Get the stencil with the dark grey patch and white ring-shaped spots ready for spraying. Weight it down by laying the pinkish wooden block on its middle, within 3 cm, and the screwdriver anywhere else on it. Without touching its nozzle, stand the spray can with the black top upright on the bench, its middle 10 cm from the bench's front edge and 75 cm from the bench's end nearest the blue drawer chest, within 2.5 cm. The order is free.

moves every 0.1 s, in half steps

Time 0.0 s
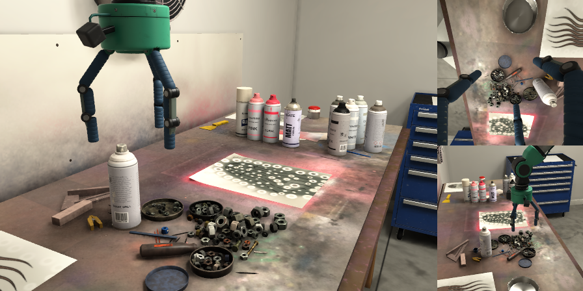C518 R474543394500600500404500473128e563390349

R500500500500500500497
R500506502
R501516506500498500485
R501536516500492500500
R504558527500486500472
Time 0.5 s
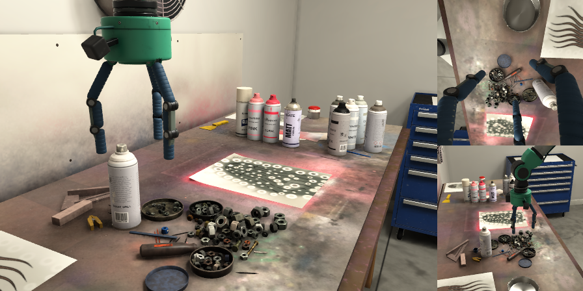C518 R474549397500600500405500469108e561392350

R505578535500480500500
R504588539500474500485
R506592541500470502500
R503594543502470502483
R506594541502472500500
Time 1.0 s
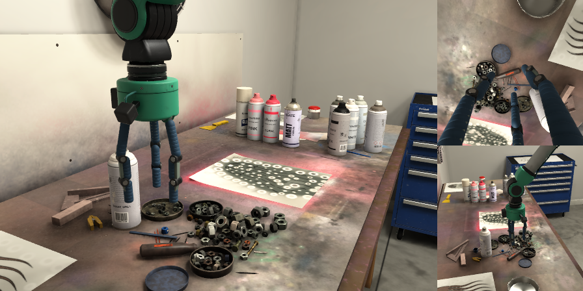C518 R475573408500600499416500446070e550404362

R504594537502474500494
R503592531502482502500
R502584523502492502500
R502566511
R499544504
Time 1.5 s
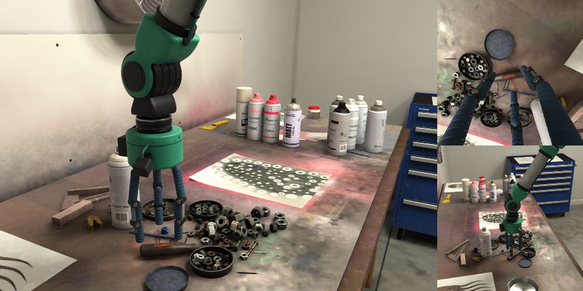C518 R476594414501600499422500437068e541419371

R502520500
R500506500
hold
hold
R500500498
R500508498
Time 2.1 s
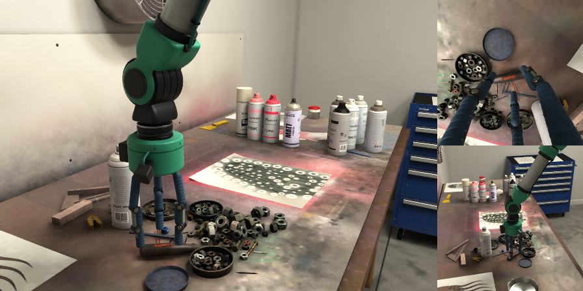C518 R476597414500600500422500437068e540421372

R500518500
R500528500
R500532500
R500526500
R500520500
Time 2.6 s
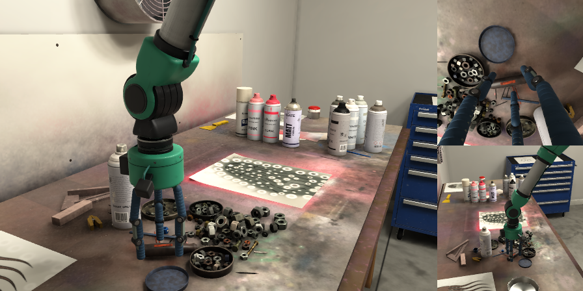C518 R476604414500600500422500437068e538426373

R500510500
hold
hold
R502500498
hold
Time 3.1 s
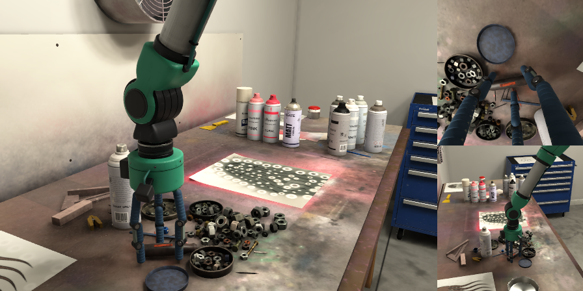C518 R476605414500600500422500437068e537427374

hold
R500498500500498500460
R500500500500498500460
R500500500500500500460
hold
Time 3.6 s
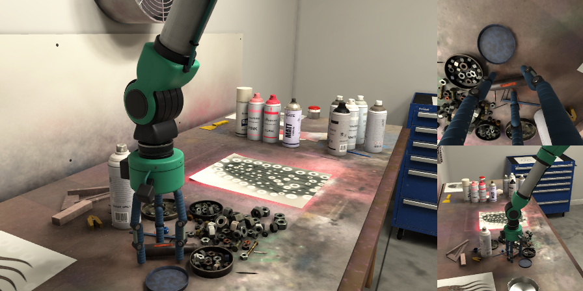C518 R476606414500600500423500436068e537427374

hold
R500498500500500500466
hold
hold
R500494500
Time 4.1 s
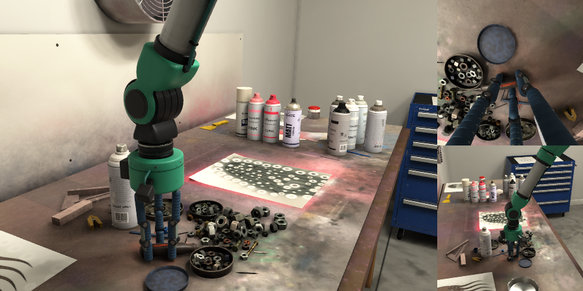C518 R476605414500600500423500437036e537427374

R500486500
R500470500
R502452500
R503440507
R504436515
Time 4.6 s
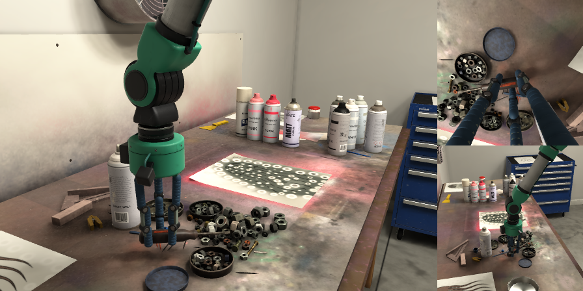C518 R476596414500600500423500436036e541420372

R505448517
R504466515
R503484509
R501494504
hold
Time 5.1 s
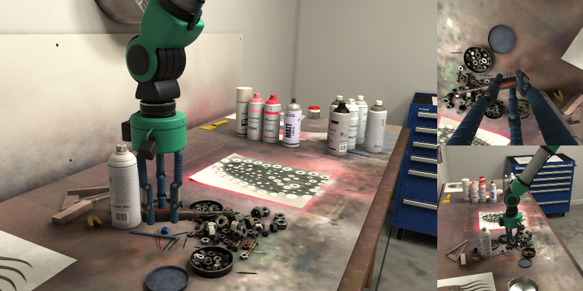C518 R477588417500600500423500437036e545416371

hold
hold
R504498513500502500500
R509500530500504500500
R517500557500508500500
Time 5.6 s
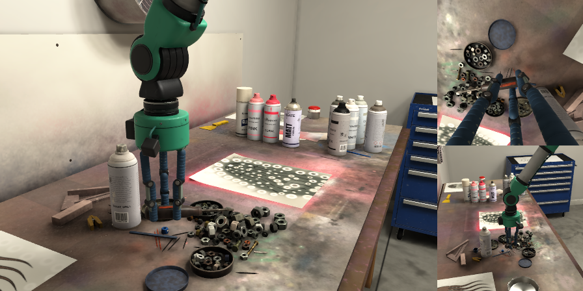C518 R478588422500600500421500438036e545416373

R524502579500514500500
R527502595500520500500
R530502604502524500500
R534502607502526498500
R533500609502528498500
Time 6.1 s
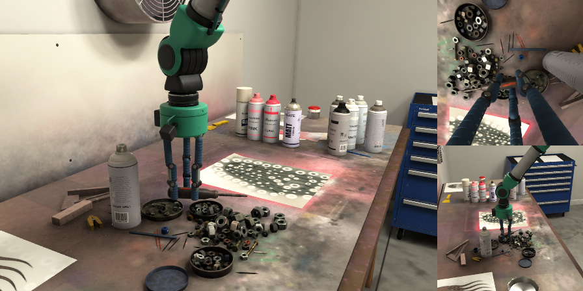C518 R486589449500600499410500456036e549421387

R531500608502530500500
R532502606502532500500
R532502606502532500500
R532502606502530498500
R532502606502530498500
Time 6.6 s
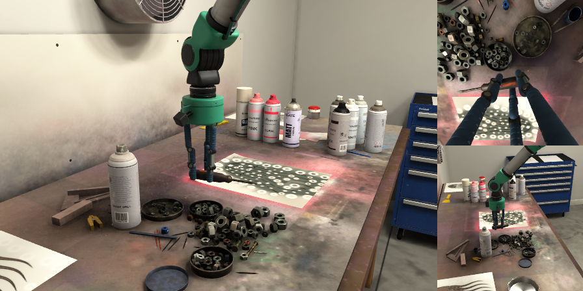C518 R495590478500600499401500484036e554430402

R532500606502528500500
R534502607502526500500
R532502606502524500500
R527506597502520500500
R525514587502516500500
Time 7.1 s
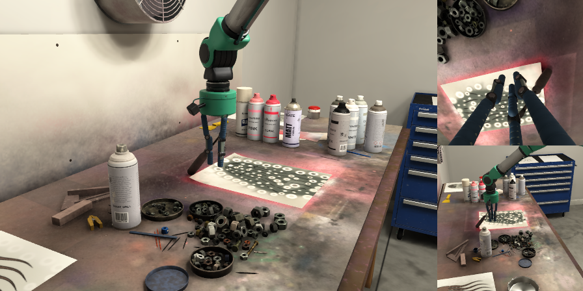C518 R504591506500600499400500506024e559442417

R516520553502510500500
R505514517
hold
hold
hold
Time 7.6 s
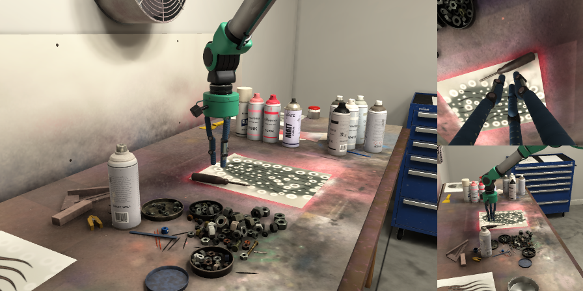C518 R505593510500600500400500509024e560447421

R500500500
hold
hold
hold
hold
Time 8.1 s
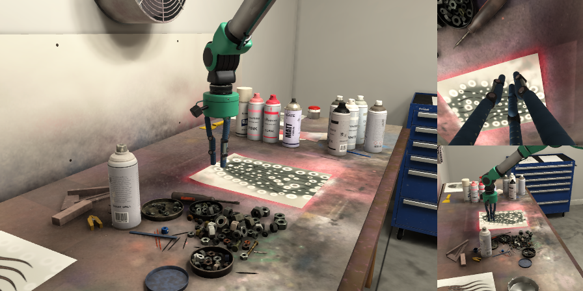C518 R505593510500600500400500509024e560447421

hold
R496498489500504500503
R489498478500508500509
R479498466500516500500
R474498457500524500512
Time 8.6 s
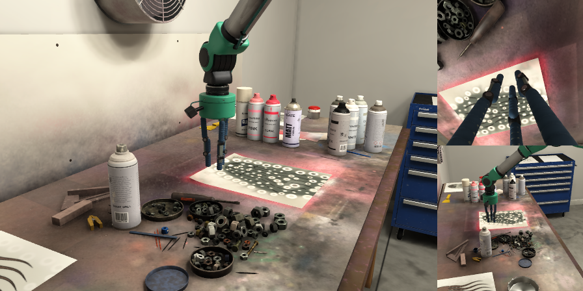C518 R502593505500600500402500518036e559445419

R473496451500530500500
R474496449500534500505
R473498451500536500500
R473498453500536500507
R472498449498534500500
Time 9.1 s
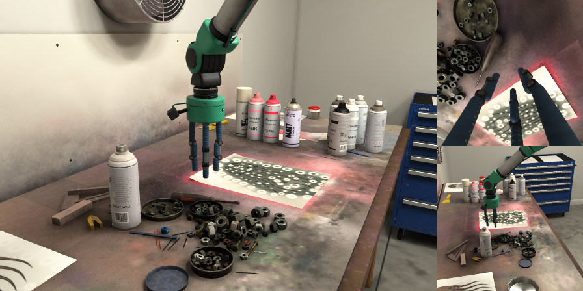C518 R494592492500600500413500549052e555440412

R470498445498532500504
R469508442500526500500
R467514442500518500500
R475518455
R486516473
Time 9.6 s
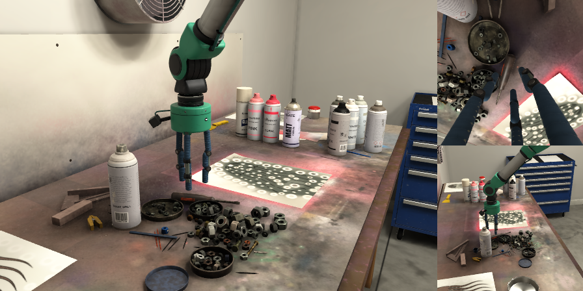C518 R487596478500600500423500563056e549437405

R496508489
hold
hold
hold
hold
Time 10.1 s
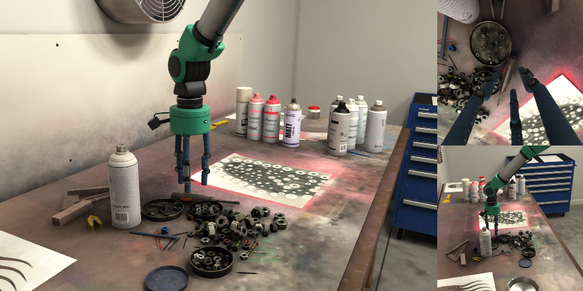C518 R486596477500600500422500563056e549438404

R500510500500502500500
R500522502
R501532504
R501534504
R502532502
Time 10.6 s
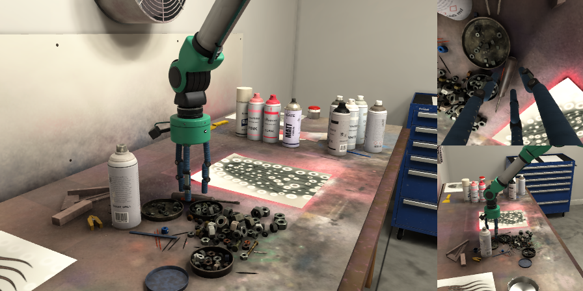C518 R486603478500600500423500564056e548442406

R500524500
R500510500
R500502500
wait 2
R500498500500500500468
hold
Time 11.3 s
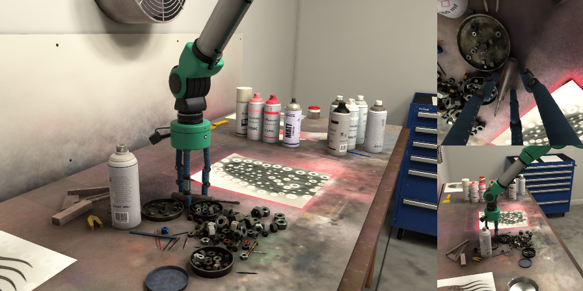C518 R486606478500600500423500564056e547445407

hold
hold
hold
hold
hold
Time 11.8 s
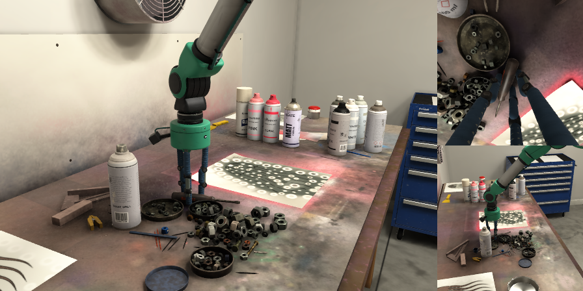C518 R486606478500600500423500564037e547445407

R500492500
R500482500
R500464500
R502450502
R505444507
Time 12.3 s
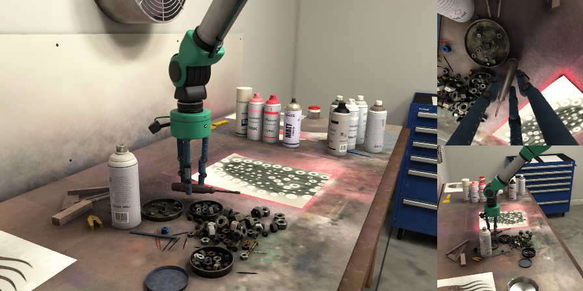C518 R486597478500600500423500564037e548440406

R510450514
R510464516
R508480511
R505492505
hold
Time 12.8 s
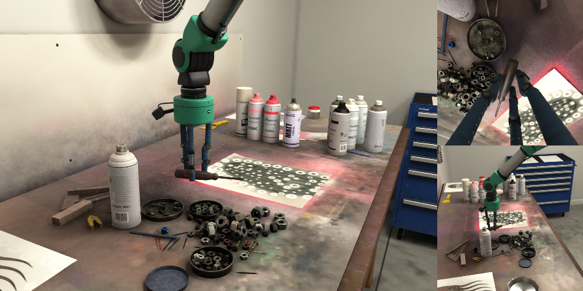C518 R488591481500600500423500564037e551435405

R500498500
hold
R502498500
R507500507
R513500520500504500500
R524502540500512500500
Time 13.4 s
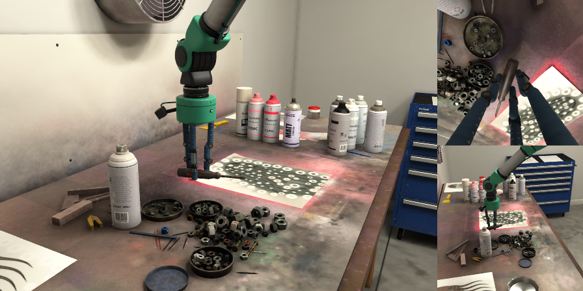C518 R490591484500600500425500566037e552436406

R536502556500520500500
R546504568500528500500
R549502573502532500500
R549504575502534500500
R549504575502532500500
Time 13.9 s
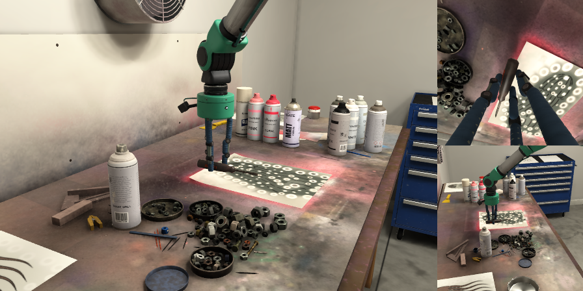C518 R503592503500600500446500584037e558442416

R546508570500528500500
R537514559502520500500
R523532536502510498500
R513546518502504498500
R505546505
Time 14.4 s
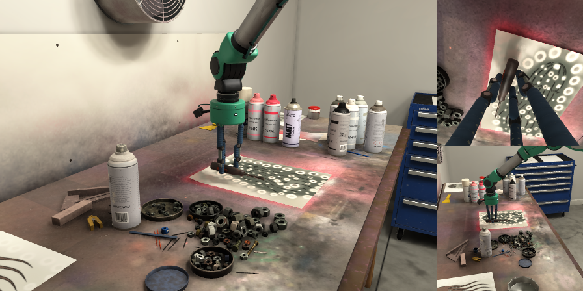C518 R510599514500600500457500590037e562451424

R500534500
R498520500
R498516500
R500510498
hold
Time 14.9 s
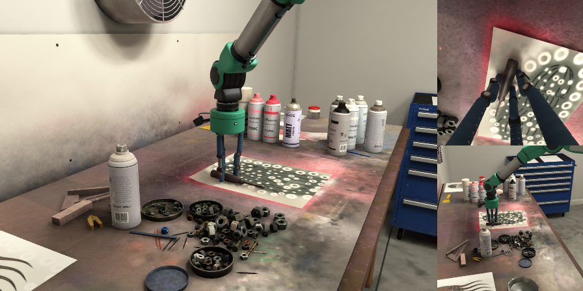C518 R510605514500600500457500590037e561455425

hold
R500500500
R500500500498500500526
hold
hold
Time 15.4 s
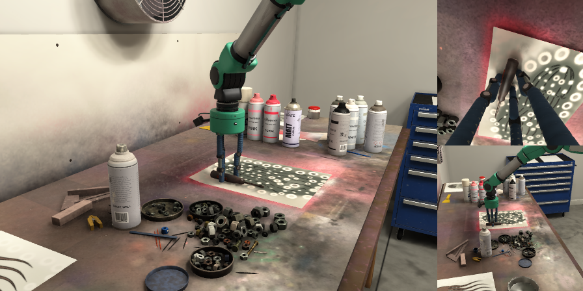C518 R510606514500600499457501590045e561456425

hold
hold
hold
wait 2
R500486500
R498470500
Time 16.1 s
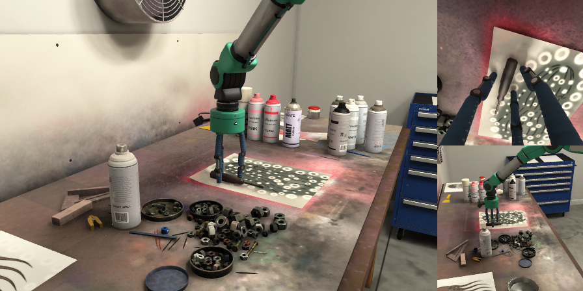C518 R510605514500600499457501590063e561455425

R488446496
R476434488
R449438478500494500500
R424458466500488500500
R407482459500486500500
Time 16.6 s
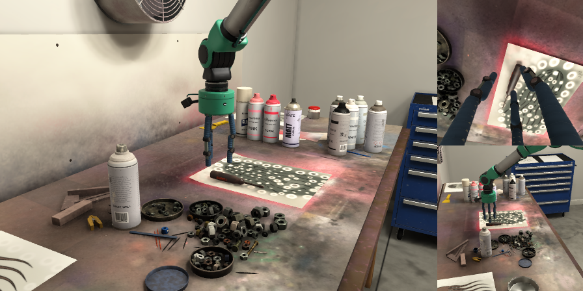C518 R499591510500600500453500588063e557447420

R402492456500484500500
R399496458500482500500
R397496457500480500500
R398496455500478500500
R400494454500478502500
